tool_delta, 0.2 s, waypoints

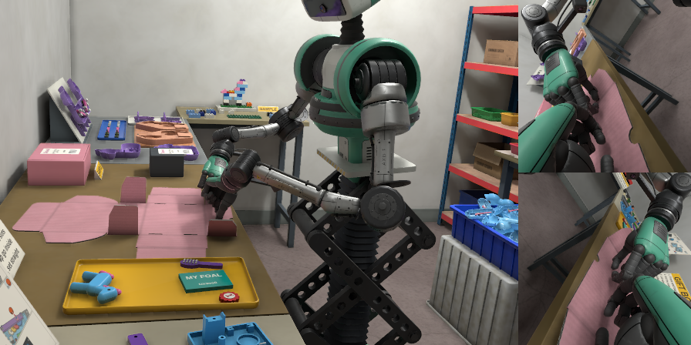R -108 487 1491, -31 93 -20, 17 -15 -97, 7, tips 18 31 107, 18 63 108, 6 43 74, -10 40 66, -22 39 60. L -86 483 1390, -35 93 9, 18 16 -97, 6, tips 18 -32 107, 18 -62 108, 6 -43 75, -10 -40 66, -21 -39 59. Base. Camera 495, 2 25 97, 100 -6 0

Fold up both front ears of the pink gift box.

R489502471500499500499t500500500i500500500m500500500r501500500l500499501 L489498470500499500501t500500500i500500500m500500501r500500500l500500500 B500499500
